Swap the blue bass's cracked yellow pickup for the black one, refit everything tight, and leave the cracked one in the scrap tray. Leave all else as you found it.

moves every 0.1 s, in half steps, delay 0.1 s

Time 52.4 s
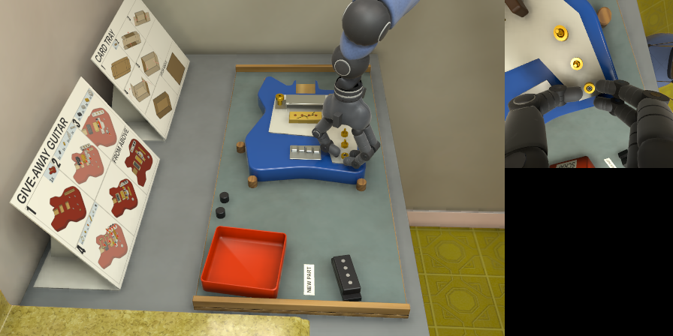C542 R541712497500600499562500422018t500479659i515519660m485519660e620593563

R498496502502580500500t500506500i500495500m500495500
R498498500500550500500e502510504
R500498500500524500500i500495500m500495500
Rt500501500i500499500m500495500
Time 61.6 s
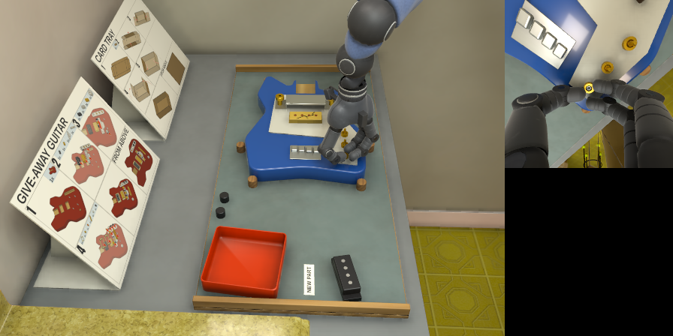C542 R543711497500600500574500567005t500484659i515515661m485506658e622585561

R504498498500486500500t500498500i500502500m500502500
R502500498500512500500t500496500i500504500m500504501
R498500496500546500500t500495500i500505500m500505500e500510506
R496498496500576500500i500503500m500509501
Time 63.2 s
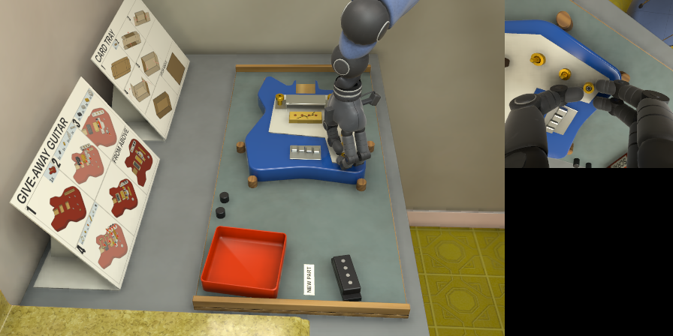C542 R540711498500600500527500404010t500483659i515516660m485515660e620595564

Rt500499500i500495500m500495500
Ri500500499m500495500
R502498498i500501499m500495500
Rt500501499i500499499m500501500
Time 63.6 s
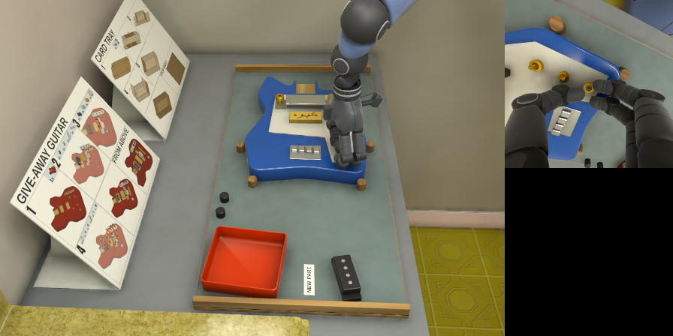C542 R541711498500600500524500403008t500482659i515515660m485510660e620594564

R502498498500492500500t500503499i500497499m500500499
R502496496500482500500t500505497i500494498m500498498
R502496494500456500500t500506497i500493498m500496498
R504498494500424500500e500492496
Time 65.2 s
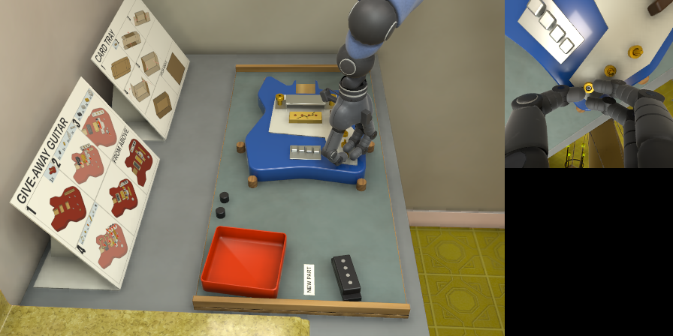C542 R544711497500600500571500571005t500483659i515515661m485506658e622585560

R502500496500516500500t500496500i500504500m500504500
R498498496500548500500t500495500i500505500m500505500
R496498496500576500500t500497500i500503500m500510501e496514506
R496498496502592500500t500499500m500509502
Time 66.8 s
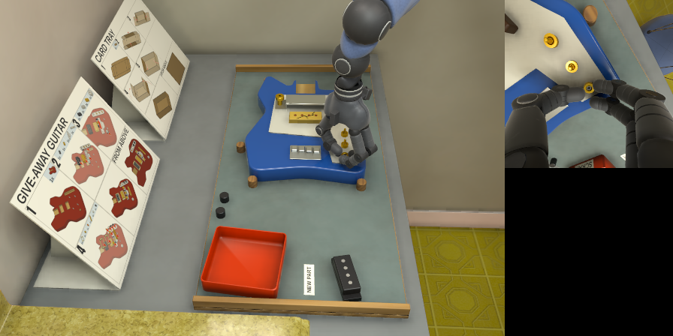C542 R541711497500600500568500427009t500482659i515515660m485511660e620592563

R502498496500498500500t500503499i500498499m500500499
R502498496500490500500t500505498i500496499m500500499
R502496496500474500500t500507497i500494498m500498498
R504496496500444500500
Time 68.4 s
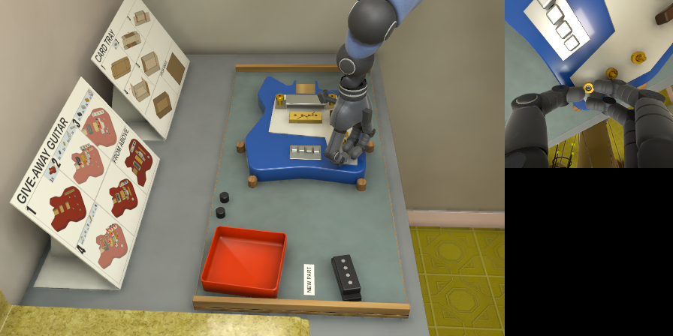C542 R544711497500600500572500570008t500482659i515516661m485507657e622586561

R496498496502584500500t500497500i500502500m500510502e496516506
R494498496502594500500t500500499m500509502
R494496494502594500500t500501500m500507502e498514508
R496498496500596500500
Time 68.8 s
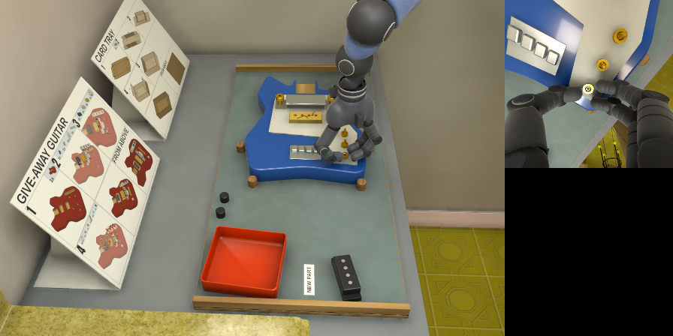C542 R543711497500600500600500506017t500479658i515519661m485517659e621588562

R496498498500596500500e498518508
R494498500502596500500
R494496500502596500500
R496498500502596500500e500518508
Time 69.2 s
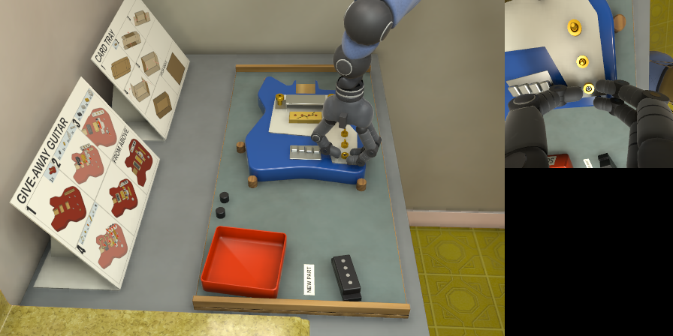C542 R541711497500600500584500446017t500479659i515519661m485518660e620592563

R498498502500596500500
R498496502500588500500t500506500i500494500m500496501e502514506
R500496502500560498500
R500496498500530498500m500495500
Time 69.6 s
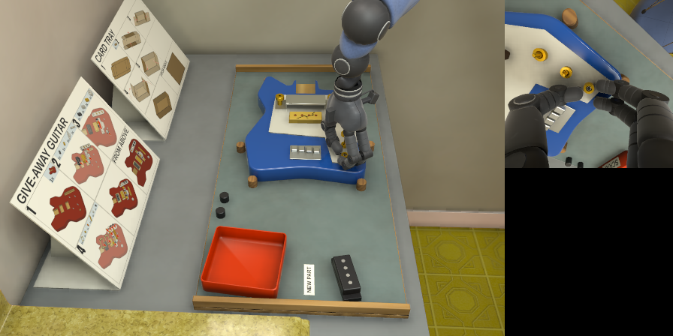C542 R541711498500600500532500405013t500482659i515517661m485517660e620594564

Rt500499500i500494500m500494500
Ri500499499m500494500
Rm500495500
Rt500501499i500498499m500500499
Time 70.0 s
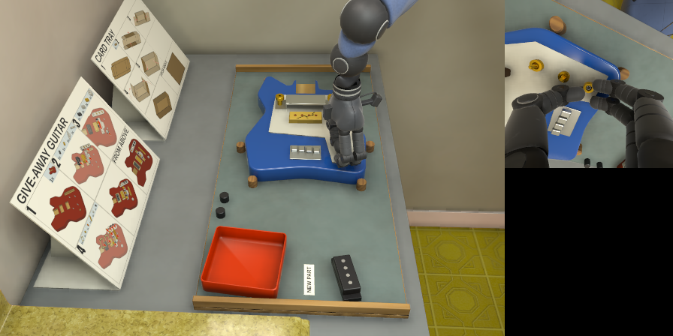C542 R541711498500600500524499403008t500482659i515514661m485510660e620594564

R500498498502498502500t500503498i500496498m500499498
R502498498502490502500t500505497i500494497m500498498
R502498498500474500500t500506497i500493497m500497498
R502498496500442500500
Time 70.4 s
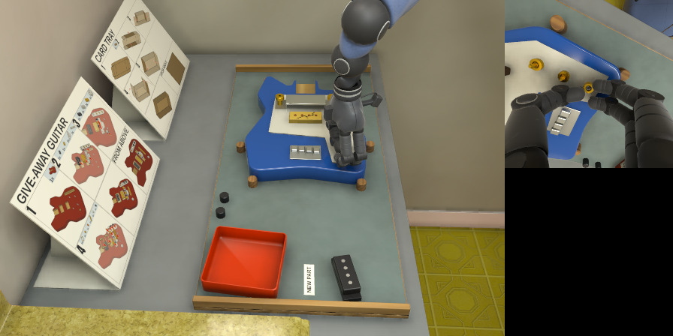C542 R541711498500600500533500406006t500483659i515515661m485508658e620594564

R504498492500414500500t500503499i500495498m500500501e500490496
R504498492500404500500t500503498i500494497e500484494
R506498494498404500500t500504497i500493497m500500501e504488496
R506498494498406500500t500505497m500499499
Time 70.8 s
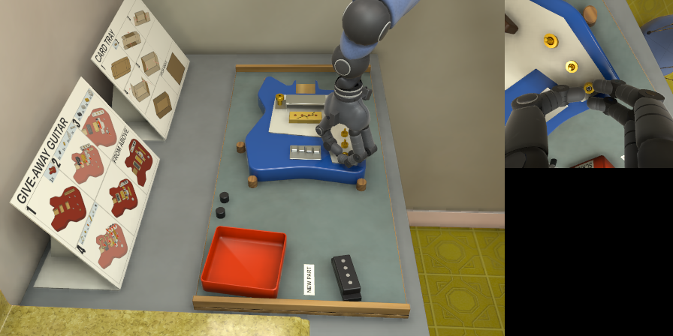C542 R541711497500600500585500447006t500483659i515515661m485508659e620591563

R508496496500404500500e504490498
R508496496500404502500i500492497e504486496
R506494496500406502500e506488498
R506492498498406500500
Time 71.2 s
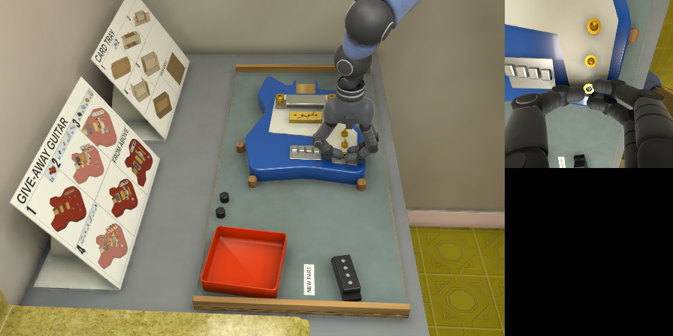C542 R543711497500600500599500516006t500483659i515514661m485507658e621588561

R508492500498406500500e510488499
R506494500500414500500e506486496
R504494500500438500500
R504496500500464500500
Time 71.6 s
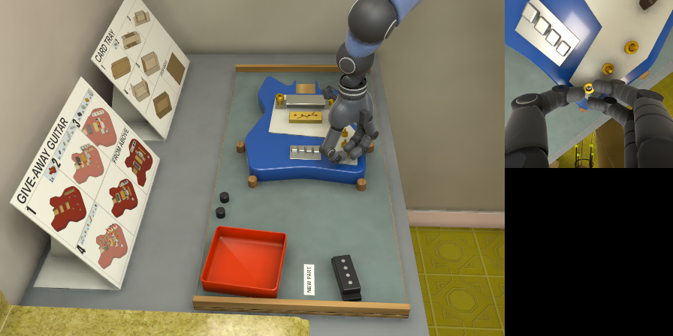C542 R544710497500600500571500570006t500483659i515514662m485507658e622585561

hold
hold
R502478496
R496458494500504500500
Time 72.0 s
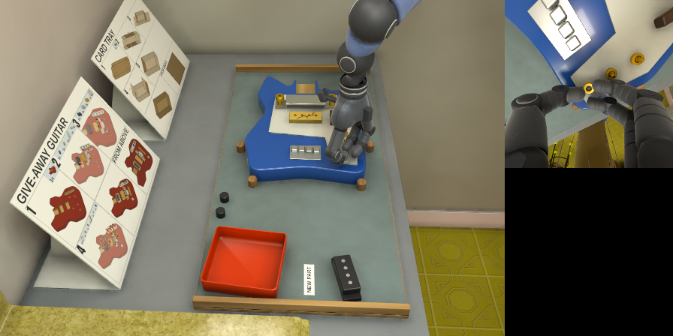C542 R544710497500600500567500574006t500483659i515514662m485507658e623584561

R469458482500516500500t500505498e483480479
R438472468500530500500t500503499i500494496m500501501
R416488457502540500500
R410496455502544500500
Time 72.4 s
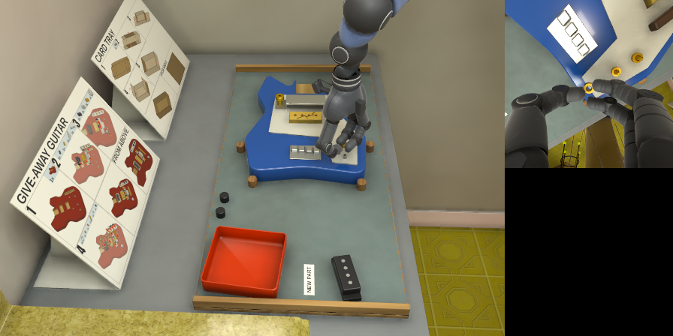C542 R532703492500600500580500560006t500483659i515514661m485508659e614581553

R409498453500546500500t500504498i500494497
R408496455500546502500m500499500e427514448
R410498455502546502500t500505498i500493497e427514444
R409496453502548502500t500505497i500493496e427520442
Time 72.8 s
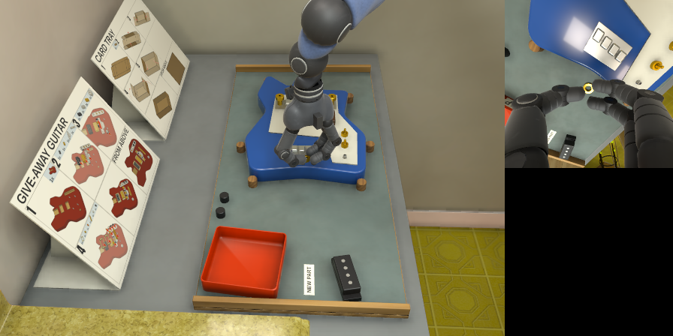C542 R514703484501600500594499533006t500483659i515514661m485508659e597583541

R409500453502546502500e427526442
R412508455502544502500e431530442
R434530464500534502500e442538459
R459554478500520502500e457546478
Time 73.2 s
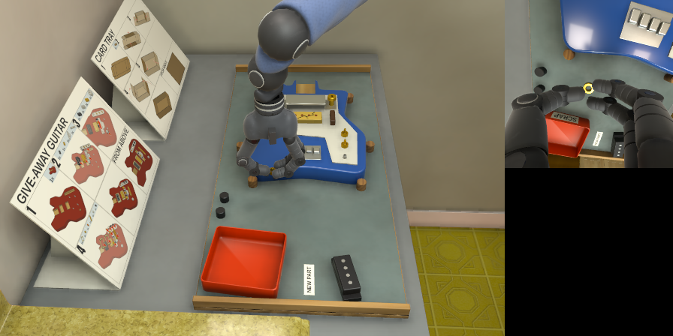C542 R495704474501600500600499499006t500483659i515514661m485507659e582589529

R484562491500510502500
R498556496
R502542498t500504498
R502532498t500503499i500494497m500501501
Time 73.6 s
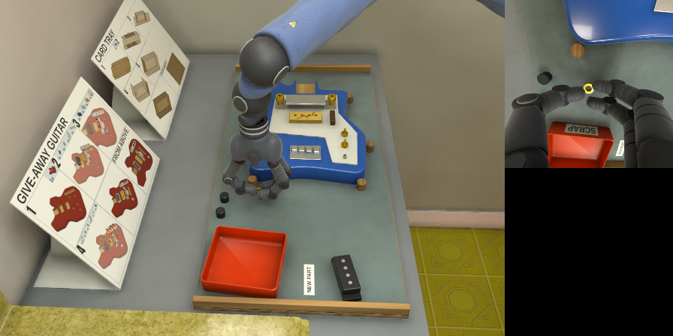C542 R491718473501600500600499493006t500483659i515514661m485507659e578597529

R502516498
hold
Rm500501500
Rt500503498i500495497
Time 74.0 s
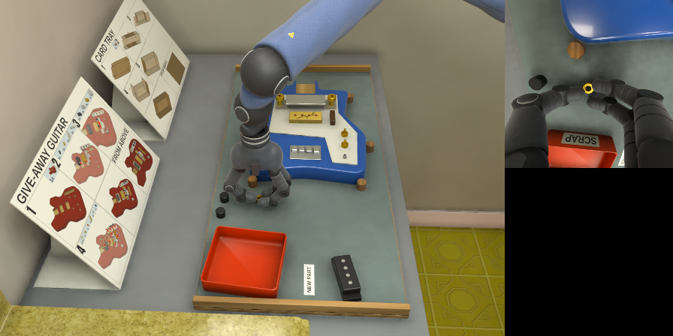C542 R491721473500600500600500493006t500483660i515514661m485508660e578598529

hold
R500502496
R502506496
R502508498
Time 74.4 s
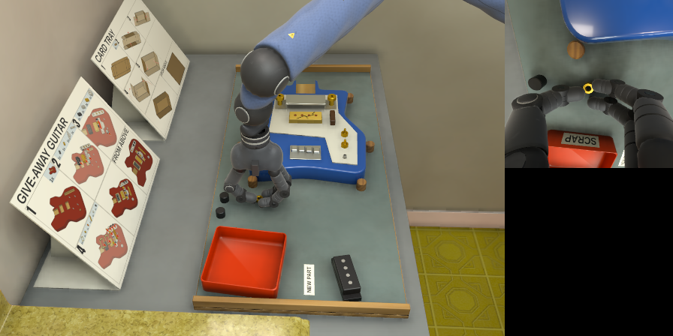C542 R491722473500600500600500493006t500482660i515514661m485508659e577599529

R502506498
R500506498
R502506498
R502496498
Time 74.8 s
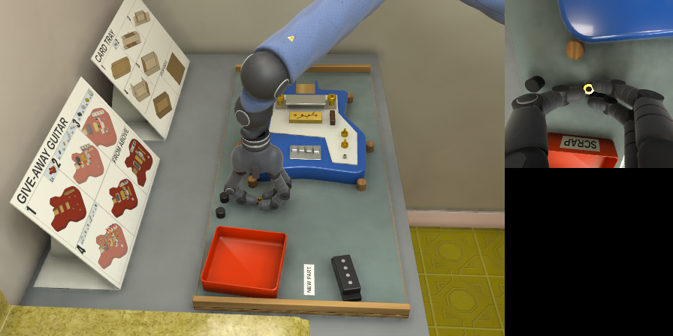C542 R491723473500600500600500493006t500483659i515514661m485508659e577600529

hold
hold
hold
hold
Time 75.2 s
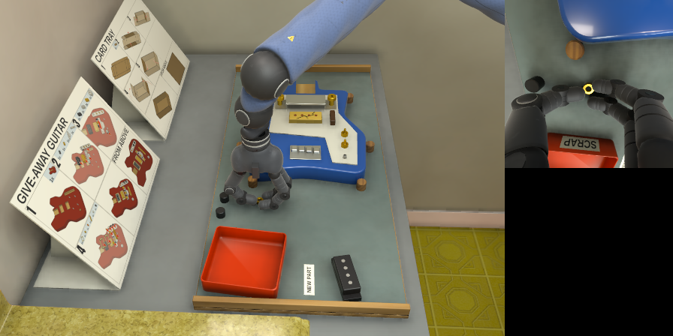C542 R491723473500600500600500493006t500483659i515514661m485508659e577600529

hold
Rt500501499i500497499
Rt500500499i500499500
Rt500498500i500502500m500502500
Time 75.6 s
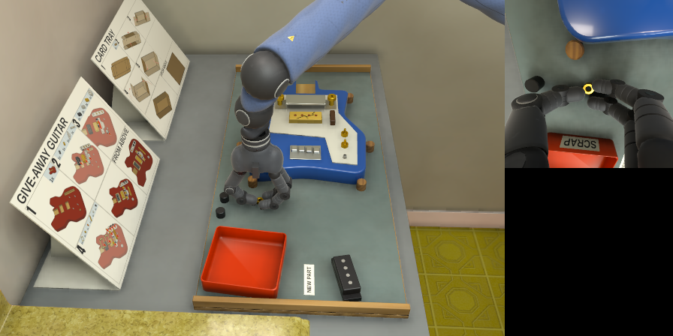C542 R491723473500600500600500493007t500482659i515514661m485508659e577600529

Rt500497500i500503500m500503500
Rt500496500i500505500m500505500
Rt500496500i500506500m500510501
Rt500498500
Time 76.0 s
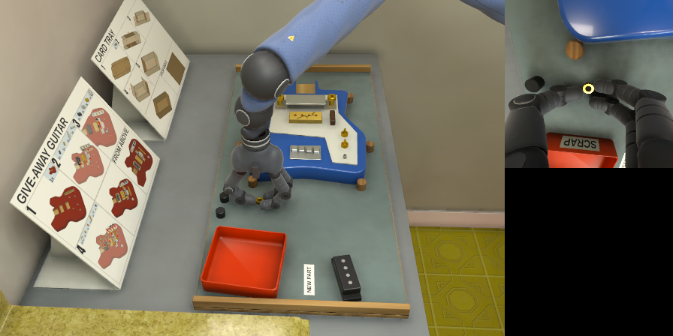C542 R491723473500600500600500493015t500478659i515518661m485513660e577600529

Ri500502499
Rt500501500m500503500
hold
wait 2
R500476498
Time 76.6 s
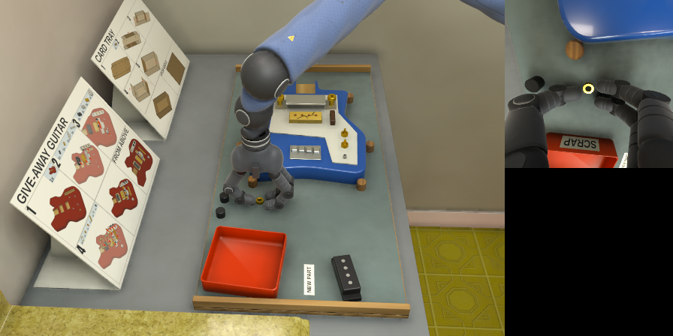C542 R491723473500600500600500493019t500479659i515520660m485520660e577600529

R500452498
R502428498
R510418503500506500500t500498500i500502500m500502500
R533424520502522500500
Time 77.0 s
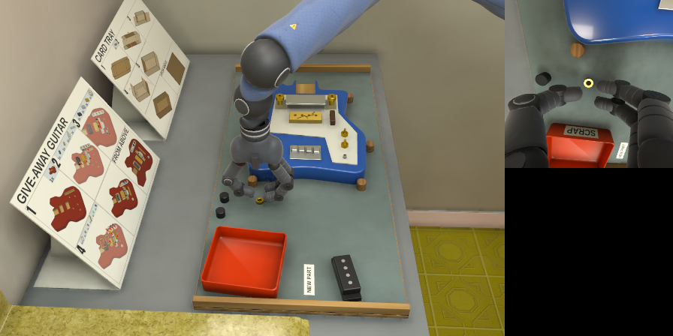C542 R492709473500600499600500491020t500478659i515520660m485520660e581593530

R556442539502540500500i500501500e554458537
R573468552500552500500e565460548
R581486557500558498500e567486562
R583498557500560498500e566512572
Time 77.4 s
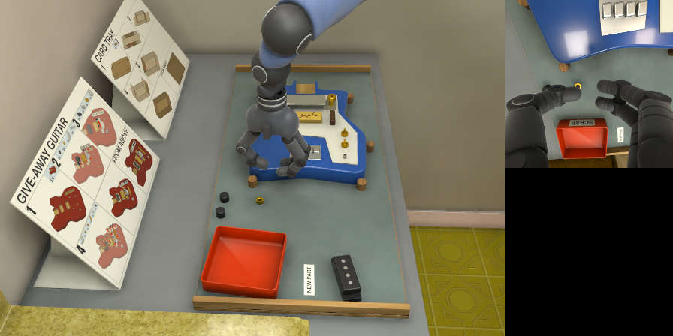C542 R504702482499600500592501462023t500477659i515522660m485522660e595585541

R583500557500560498500e568518572
R585498559500560498500e574512568
R583496557500560498500e575488550
R577496550500556498500e572488542
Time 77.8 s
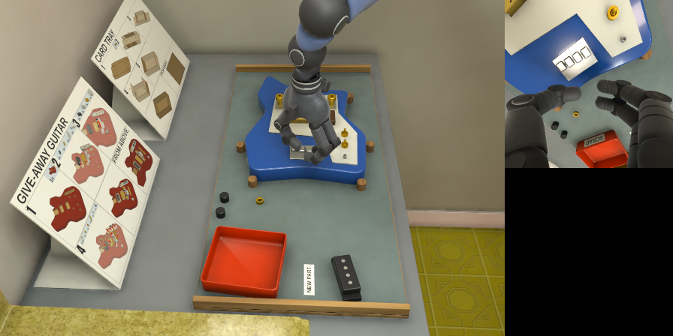C542 R525702497499600500562500421023t500477659i515522660m485522660e612586555

R569496546500550498500e566504544
R560500541500542498500
R548500535500536498500
R535504522502526498500
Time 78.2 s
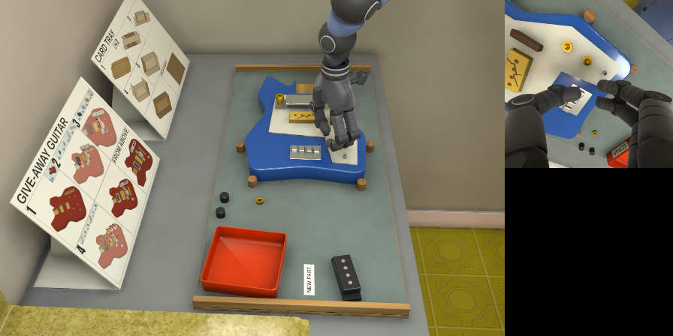C542 R537702505499600499535500406023t500477659i515522660m485522660e626588564

R525506513502518498500
R514504507
hold
hold
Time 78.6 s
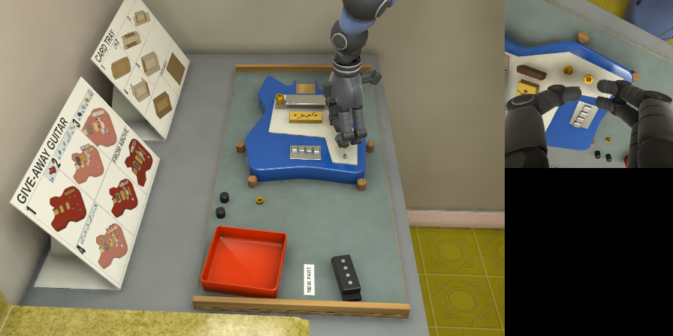C542 R541703509500600500524500403023t500477659i515522660m485522660e629589566

R500496496500500500500
R502498496
R504508498
R504520498t500501500m500499500
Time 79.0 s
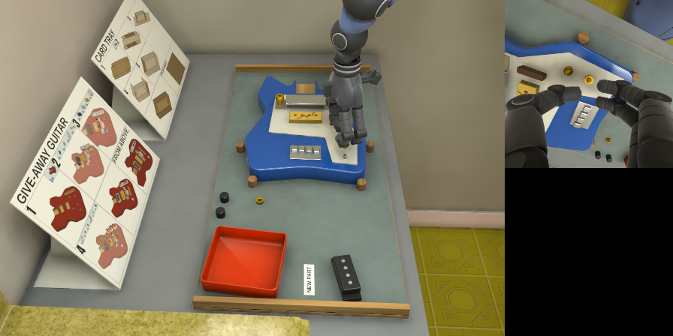C542 R542705509500600500524500403023t500477659i515522660m485522660e629590566

R504528498t500503499i500498499m500498499
R504528496t500501500i500500501m500499500e494514504
R502522496t500502499i500499499m500498499
R500514496t500500501i500499500m500499500
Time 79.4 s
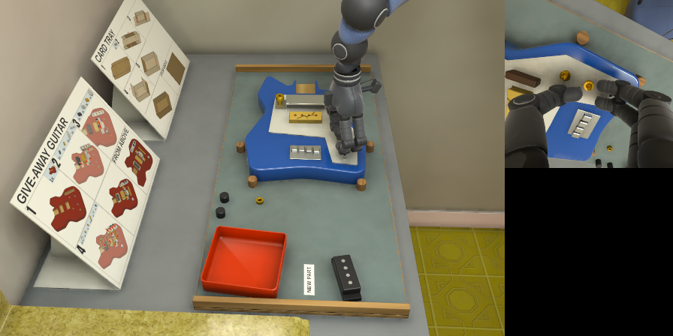C542 R542710508500600500524500403020t500479658i515521660m485521660e627592567

R502508498t500500501i500499500
Rt500499500
hold
hold
Rt500505500i500495500m500495500
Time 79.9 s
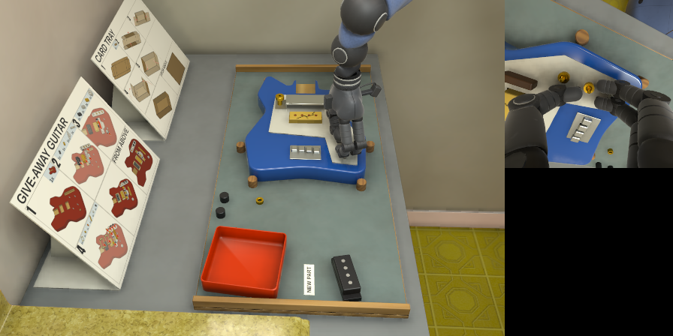C542 R542712509500600500524500403020t500478659i515520660m485520660e627593567

hold
Ri500495500m500495500
Rt500504500i500495500m500495500
Rt500500499i500495500m500495500
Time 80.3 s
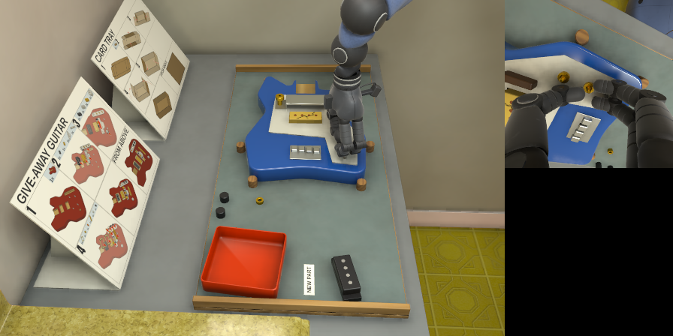C542 R542712509500600500524500403009t500483659i515515660m485514660e627593567

Rt500498500i500499500m500495500
Ri500500499m500495500
R500498498t500500501i500499499m500499500
Rt500504498i500496498m500499499
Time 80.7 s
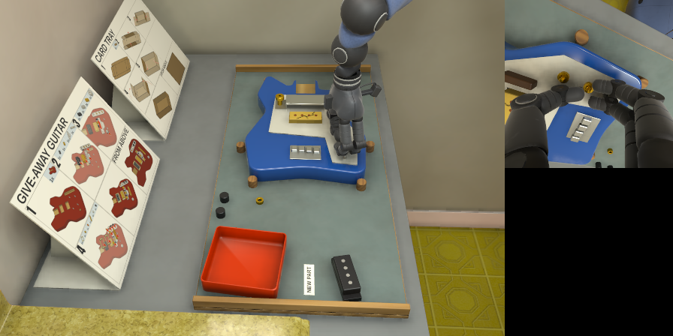C542 R542712508500600500524500403008t500482659i515515660m485509660e627593567

Rt500504498
Rt500504498i500495498m500499499
Rt500504498m500499499
Ri500494498m500498499
Rt500505498
Ri500493497
Rt500506497i500492497m500498499
hold
R502498496500494500500t500507496i500491496m500498499
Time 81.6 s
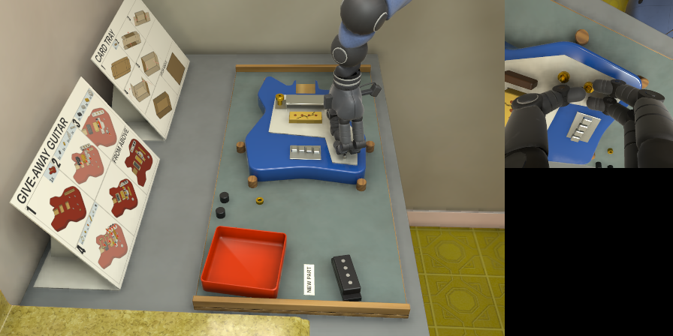C542 R542712508500600500525500403005t500483659i515515661m485506658e627593567

R502498496500486500500
R502500496500462500500t500508495i500490495m500498499
R504498494500430500500t500509495m500498499e500492496
R504498492500408500500i500489495m500498499
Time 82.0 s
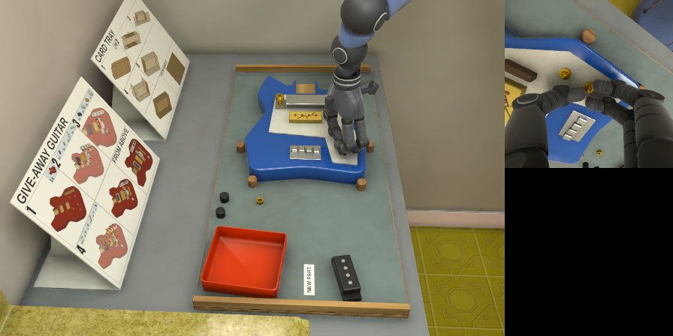C542 R542712508500600500552500414004t500484659i515515661m485505657e627592566

R506500492500404502500t500510495m500498500e502488494
R506500494498404502500i500488494m500498499e504488496
R508500496500406500500t500511494
R508500496500404500500
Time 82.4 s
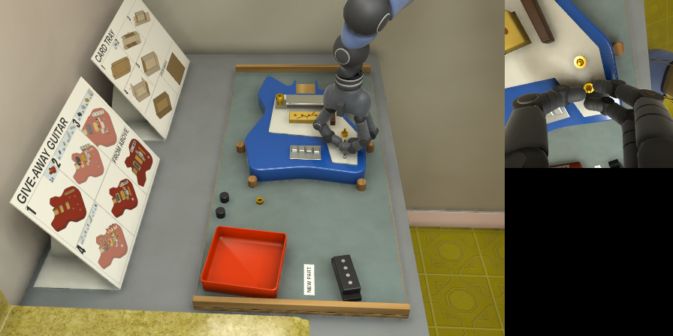C542 R543712507500600500598500479002t500484659i515515661m485502656e627588565

R508500496498404500500e506490498
R508500498498406502500i500487494m500499500e506486494
R508500500500406502500
R508500500500406500500
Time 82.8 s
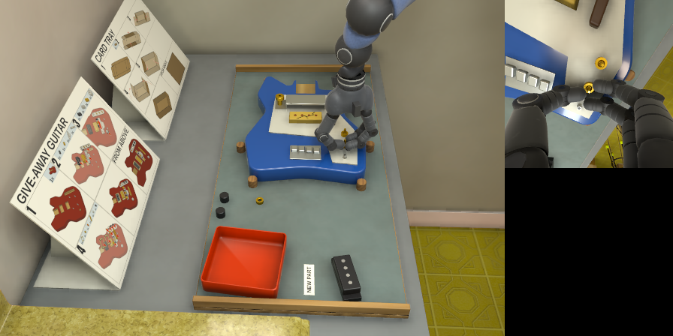C542 R544711507500600500588500548002t500484659i515515661m485502656e628585563

R506500500500424500500t500505497i500494497
R504500500500450500500t500499500i500499500m500501500e503524514
R504500498500482500500t500498500i500502500m500502500
R502500498500510500500t500497500i500503500m500504500
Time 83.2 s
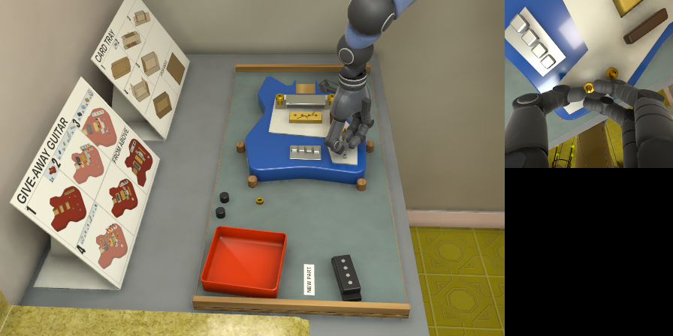C542 R545712508500600500570500572004t500483659i515515661m485503656e629587565

R500498496500542500500t500496500i500505500m500505500
R496498494500574500500t500494500i500505500m500512502
R496498494500590500500t500497500i500502500m500512503
R494498496502596500500t500499500i500501499m500511503e494520508
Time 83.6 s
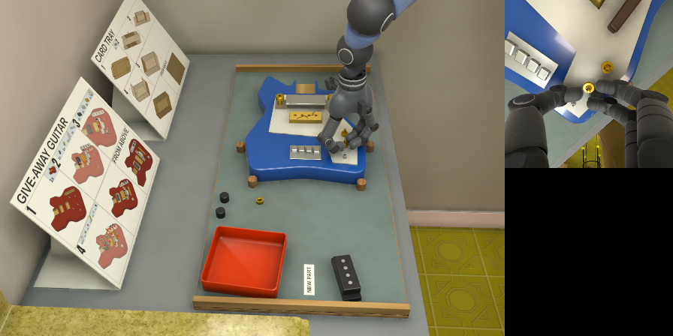C542 R544712507500600499597500524017t500478659i515520661m485514658e628590566

R494496498502596500500t500501500i500499499m500506502
R494496496500592500500e494500496
R496498498500592498500t500501500m500502501
R496496500502594500500e496508502
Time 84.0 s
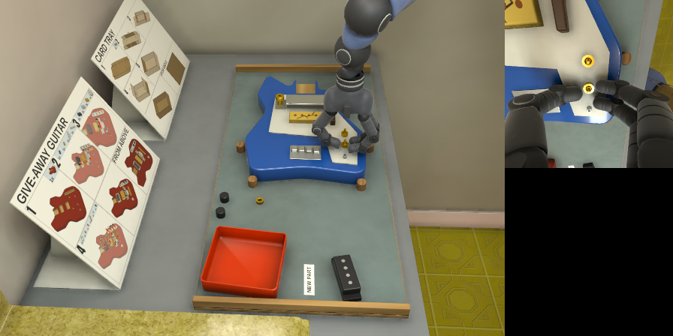C542 R543712507500600500589500455018t500479659i515519660m485518660e627591566

R496498502502594500500
R496498502500594500500e500518508
R498498502500596500500
R498498500502580500500t500506500i500495500m500496501
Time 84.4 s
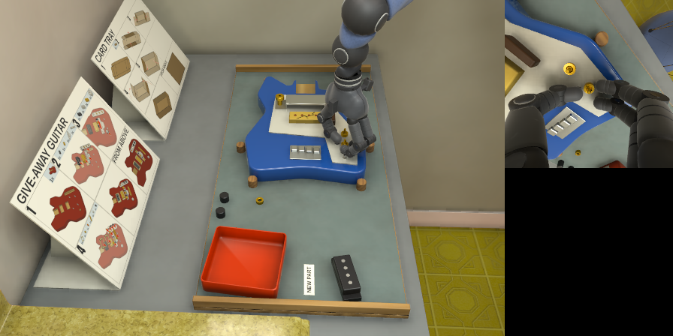C542 R542711508499600500545500411017t500479659i515519660m485519659e627594568

R498500498502546498500
R500498498500520500500i500495500m500496501e500502500
R502498498500508500500t500499499i500495500m500495500
Rt500499499i500499500m500495500
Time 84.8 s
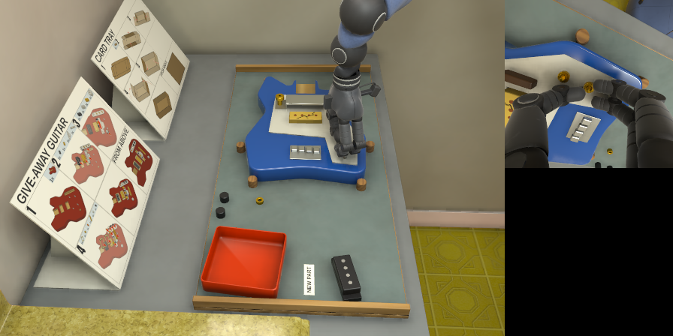C542 R542712508500600500524500403009t500482659i515515661m485513660e627594568

Ri500500499m500495500
Rm500495500
Rt500502499i500497499m500499499
R500496498500498500500t500506498i500494498m500497498
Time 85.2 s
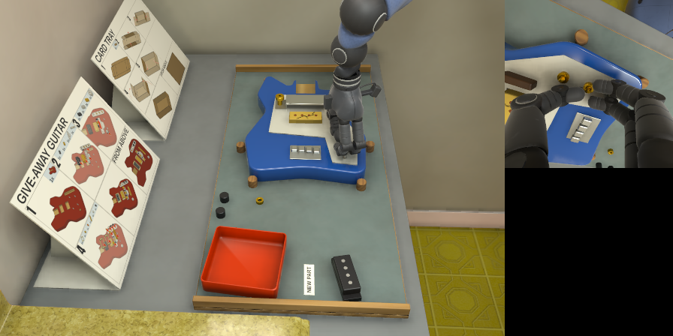C542 R542712509500600500524500403007t500482658i515515660m485509660e627594568

R500496496500490500500t500504498m500499498
R502496496500476500500t500504498m500499499
R502498494500444502500
R504498492500416502500e502490496
